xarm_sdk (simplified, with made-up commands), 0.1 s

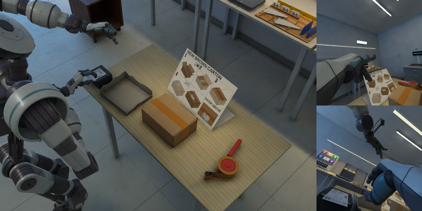R 483 196 149, 86 -1 -51, 50 -15 85, 27, tips 22 34 153, 29 81 155, 6 82 154. L 631 127 376, 17 -74 -65, -73 35 -59, 0, tips 81 -107 104, 24 -71 157, 9 -54 93. Base. Camera -133 -1112 1483, 43 49 -75, 74 -67 -1
right.set_servo_cartesian([483.3, 196.2, 149.4, 121.0, -6.8, 84.9])
right.set_gripper_position(193)
right.move_thumb(21.6, 34.1, 153.3)
right.move_index(29.5, 81.5, 154.7)
right.move_middle(6.0, 81.7, 154.4)
left.set_servo_cartesian([630.9, 127.4, 375.7, -137.6, -28.8, -139.3])
left.set_gripper_position(0)
left.move_thumb(81.2, -107.4, 103.6)
left.move_index(24.0, -71.0, 156.5)
left.move_middle(8.7, -54.4, 92.8)
base.move(0.0, 0.0, 0.0)

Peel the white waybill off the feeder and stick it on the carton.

right.set_servo_cartesian([470.5, 237.6, 117.7, 119.6, -4.1, 86.6])
right.move_thumb(21.5, 34.0, 153.3)
right.move_index(29.4, 81.5, 154.7)
right.move_middle(6.0, 82.1, 154.4)
left.set_servo_cartesian([631.0, 127.6, 376.0, -137.5, -28.8, -139.3])
left.move_thumb(33.2, -50.4, 94.7)
left.move_index(24.0, -72.0, 155.5)
left.move_middle(8.7, -54.4, 92.6)
